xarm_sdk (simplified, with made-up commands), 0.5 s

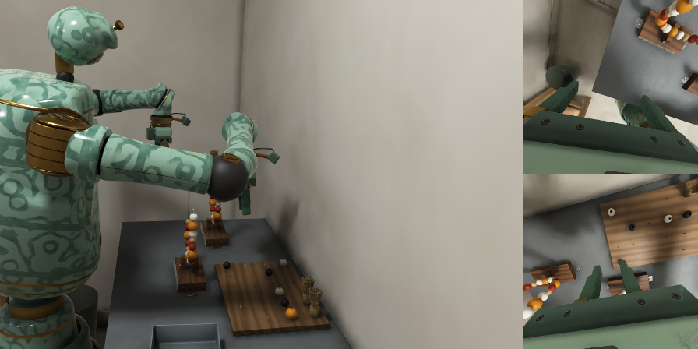R 520 -48 179, 11 -1 -99, -12 -99 0, 33. L 360 332 215, 0 -1 -100, 1 -100 1, 110. Base. Camera 123 -1173 583, 35 90 -25, 94 -35 6
right.set_servo_cartesian([519.7, -48.3, 179.2, -180.0, -6.2, -7.0])
right.set_gripper_position(253)
left.set_servo_cartesian([360.2, 332.4, 214.7, 179.6, 0.0, 0.4])
left.set_gripper_position(850)
base.move(0.0, 0.0, 0.0)

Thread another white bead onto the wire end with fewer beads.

right.set_servo_cartesian([609.5, -79.7, 97.7, -179.6, -10.5, -7.1])
left.set_servo_cartesian([359.9, 332.4, 214.6, 179.6, 0.0, 0.4])
base.move(0.0, 0.1, 0.0)
